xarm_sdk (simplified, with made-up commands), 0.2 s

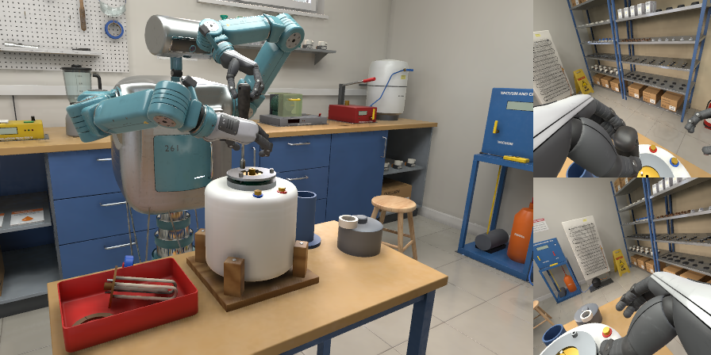R 596 -4 1091, -58 58 -57, 71 71 0, 46, tips 15 16 124, 21 77 126, 4 77 125. L 427 71 1199, 47 -27 -84, -50 -87 0, 29, tips 15 -24 125, 21 -69 125, 4 -67 126. Base. Camera 1330 -410 1243, -82 51 -26, 52 85 3
right.set_servo_cartesian([595.9, -4.3, 1090.7, 179.7, -55.0, 135.4])
right.set_gripper_position(404)
right.move_thumb(15.1, 16.4, 124.4)
right.move_index(21.1, 77.1, 125.8)
right.move_middle(3.7, 76.9, 125.3)
left.set_servo_cartesian([426.7, 70.6, 1199.4, -179.8, -32.9, -30.2])
left.set_gripper_position(261)
left.move_thumb(15.2, -23.8, 124.7)
left.move_index(21.4, -69.3, 125.4)
left.move_middle(4.2, -67.2, 125.9)
base.move(0.0, 0.0, 0.0)

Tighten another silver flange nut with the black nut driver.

right.set_servo_cartesian([596.0, -3.9, 1090.7, 179.7, -55.0, 135.4])
right.set_gripper_position(407)
right.move_thumb(15.2, 15.9, 124.3)
left.set_servo_cartesian([426.7, 70.8, 1199.2, -179.9, -32.8, -30.3])
left.set_gripper_position(105)
left.move_thumb(18.2, -54.8, 113.7)
left.move_index(20.4, -50.3, 119.5)
left.move_middle(4.2, -57.2, 121.9)
base.move(-0.1, -0.1, 0.0)
